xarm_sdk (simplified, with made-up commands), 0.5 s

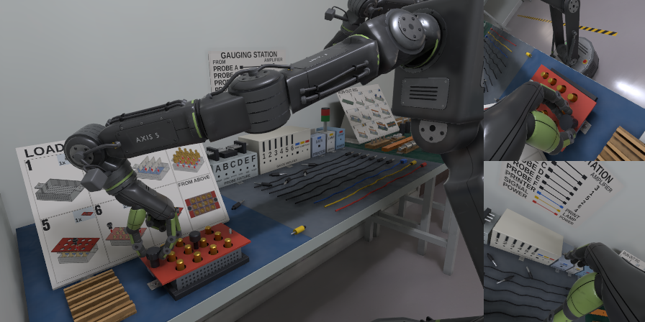R 424 51 363, 0 0 -100, 100 0 0, 96, tips 15 -12 123, 21 106 124, 4 106 125, -13 107 122, -28 104 102. L 96 727 76, 2 16 -99, 11 98 16, 21, tips 15 -29 124, 24 -65 126, 5 -65 125, -10 -43 56, -22 -42 51. Base. Camera -444 750 394, 89 -36 -29, -39 -92 -6
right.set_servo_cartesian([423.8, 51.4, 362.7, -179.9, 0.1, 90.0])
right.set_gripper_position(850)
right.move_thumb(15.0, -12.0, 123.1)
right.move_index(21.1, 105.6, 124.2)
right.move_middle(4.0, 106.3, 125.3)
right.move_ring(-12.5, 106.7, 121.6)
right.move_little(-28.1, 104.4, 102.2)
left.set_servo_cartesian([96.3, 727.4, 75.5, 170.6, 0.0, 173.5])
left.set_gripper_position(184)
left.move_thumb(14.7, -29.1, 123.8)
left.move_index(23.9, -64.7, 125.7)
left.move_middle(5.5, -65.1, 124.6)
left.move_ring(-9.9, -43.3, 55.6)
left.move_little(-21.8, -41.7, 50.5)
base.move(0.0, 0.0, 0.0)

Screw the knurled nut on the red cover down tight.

right.set_servo_cartesian([424.1, 51.0, 362.6, -179.9, 0.1, 90.0])
left.set_servo_cartesian([97.1, 727.5, 75.9, 170.4, -0.4, 175.4])
left.set_gripper_position(262)
left.move_thumb(15.2, -23.5, 123.9)
left.move_index(24.2, -71.6, 125.9)
left.move_middle(5.5, -70.9, 125.0)
left.move_ring(-10.2, -42.7, 55.8)
left.move_little(-21.1, -40.9, 51.2)
base.move(0.2, 0.1, 0.0)
